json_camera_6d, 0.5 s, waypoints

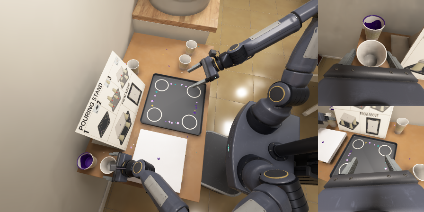R 171 -144 780, -77 37 53, -15 -90 41, 84. L -237 283 721, -80 14 59, 14 -90 41, 92. Base. Camera 838, 2 -41 -91
{"right": {"position": [0.171, -0.144, 0.780], "rotation": [-0.622, -0.231, -0.748, -0.153, -0.901, 0.405], "gripper": 0.084}, "left": {"position": [-0.237, 0.283, 0.721], "rotation": [-0.587, -0.415, -0.696, 0.144, -0.899, 0.414], "gripper": 0.092}, "base": [0.000, 0.000, 0.000]}

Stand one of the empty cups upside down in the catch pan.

{"right": {"position": [0.171, -0.144, 0.780], "rotation": [-0.626, -0.235, -0.744, -0.152, -0.899, 0.411], "gripper": 0.084}, "left": {"position": [-0.241, 0.283, 0.726], "rotation": [-0.587, -0.410, -0.698, 0.136, -0.900, 0.415], "gripper": 0.061}, "base": [0.000, 0.000, 0.000]}
